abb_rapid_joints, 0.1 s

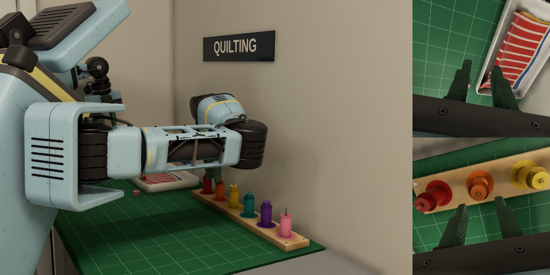R joints 121 42 -78 89 79 -99 82, 606 -270 87, 11 -9 -99, -60 -80 0, 38. L joints 141 21 -94 61 -79 89 -82, 672 149 196, 15 -9 -98, 83 -54 17, 28. Torso joints 282. Base. Camera -527 -767 418, 90 41 -17, 42 -91 0
T_ROB_R: MoveAbsJ [120.7,41.7,-77.8,88.7,78.5,-98.7,81.9], vmax, fine, tool0;
T_ROB_R: g_MoveTo 37.7;
T_ROB_L: MoveAbsJ [141.3,21.0,-94.2,61.3,-78.9,89.1,-82.3], vmax, fine, tool0;
T_ROB_L: g_MoveTo 27.7;
Set_torso [282.3];
Set_base [0.0,0.0,0.0];

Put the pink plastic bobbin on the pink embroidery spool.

T_ROB_R: MoveAbsJ [121.4,40.6,-78.0,93.0,79.7,-99.9,87.2], vmax, fine, tool0;
T_ROB_L: MoveAbsJ [141.4,21.0,-94.1,61.2,-78.9,89.2,-82.3], vmax, fine, tool0;
Set_torso [281.0];
Set_base [0.1,0.0,0.0];
